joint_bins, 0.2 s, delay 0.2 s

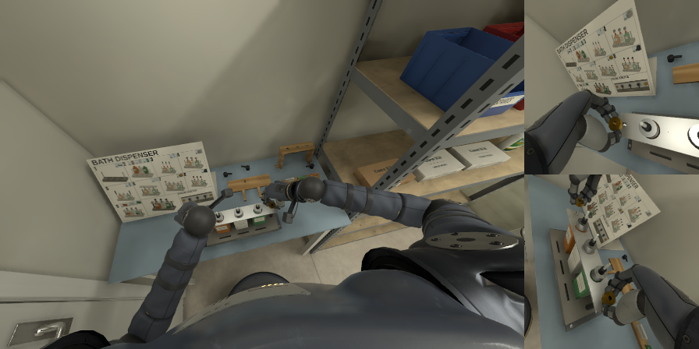R joints 23 52 -59 122 32 -51 22, 397 -125 142, 0 1 -100, 72 69 1, 19, tips 15 31 124, 24 65 125, 6 65 125, -10 43 56, -22 42 51. L joints -1 11 -36 125 -28 -105 63, 390 141 168, 0 0 -100, -80 -60 0, 19, tips 15 -30 124, 24 -65 125, 6 -63 125, -10 -43 56, -22 -42 51. Torso joints 922. Base. Camera 122 -17 763, 56 -13 -82, -23 -97 0

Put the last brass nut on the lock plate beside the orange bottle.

128 128 128 128 128 128 128 13 128 128 128 128 128 128 128 128 128 128 128 128 128 128 128 129 128 128 127 128 128 128 11 128 130 129 128 127 128 128 127 129 128 128 128 128 128 128 128 128 128 128
